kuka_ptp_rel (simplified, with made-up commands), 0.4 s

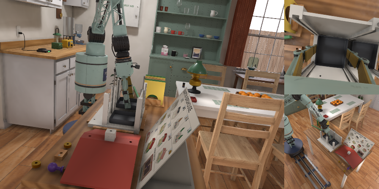R joints 66 54 88 21 35 -82, 469 -801 71, 23 0 -97, -1 -100 -1, 127. Torso joints 163. Base. Camera 594 -2062 496, -4 96 -28, 99 8 11

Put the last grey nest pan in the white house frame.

PTP_REL {A1 0.03, A2 1.66, A3 -0.07, A4 0.90, A5 -1.47, A6 -1.11}
GRIP(122.3)
